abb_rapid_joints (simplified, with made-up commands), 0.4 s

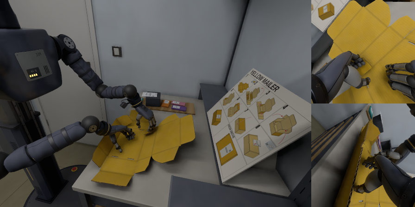R joints 19 17 -46 102 25 -54 -43, 495 16 18, 51 -4 -86, 14 99 4, 74, tips 14 3 125, 21 92 126, 4 92 125, -12 92 122, -28 94 107. L joints 26 16 -30 96 13 -82 25, 567 128 52, -8 1 -100, -99 11 8, 45, tips 15 -17 124, 21 -76 125, 4 -77 125, -12 -77 122, -27 -79 109. Torso joints 778. Base. Camera 746 -518 564, -16 87 -47, 98 21 4
T_ROB_R: MoveAbsJ [19.0,16.9,-46.4,101.9,25.4,-53.8,-42.5], v10, fine, tool0;
T_ROB_R: g_MoveTo 74.1;
T_ROB_R: Set_thumb [14.5,2.7,124.7];
T_ROB_R: Set_index [21.1,92.0,125.7];
T_ROB_R: Set_middle [4.2,91.6,125.0];
T_ROB_R: Set_ring [-12.3,92.3,121.7];
T_ROB_R: Set_little [-27.9,94.0,107.4];
T_ROB_L: MoveAbsJ [26.5,15.5,-29.7,96.1,13.3,-81.7,24.8], v10, fine, tool0;
T_ROB_L: g_MoveTo 44.8;
T_ROB_L: Set_thumb [15.4,-16.7,124.2];
T_ROB_L: Set_index [21.0,-75.9,125.3];
T_ROB_L: Set_middle [4.3,-77.1,125.1];
T_ROB_L: Set_ring [-12.2,-77.3,121.8];
T_ROB_L: Set_little [-27.2,-79.0,109.4];
Set_torso [778.3];
Set_base [0.0,0.0,0.0];

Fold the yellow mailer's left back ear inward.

T_ROB_R: MoveAbsJ [18.9,17.2,-46.5,100.2,26.9,-52.2,-43.4], v20, fine, tool0;
T_ROB_R: g_MoveTo 72.1;
T_ROB_R: Set_thumb [22.5,4.5,124.4];
T_ROB_R: Set_index [22.1,92.1,125.9];
T_ROB_R: Set_middle [4.2,91.2,125.7];
T_ROB_R: Set_ring [-12.3,92.7,121.7];
T_ROB_R: Set_little [-27.8,94.3,107.9];
T_ROB_L: MoveAbsJ [24.2,19.3,-27.1,103.7,15.8,-85.4,24.5], v100, fine, tool0;
T_ROB_L: g_MoveTo 45.3;
T_ROB_L: Set_thumb [16.1,-16.9,124.2];
T_ROB_L: Set_index [21.2,-76.6,125.4];
T_ROB_L: Set_ring [-12.1,-77.4,121.8];
T_ROB_L: Set_little [-27.2,-79.1,109.4];
Set_base [0.1,0.0,0.0];
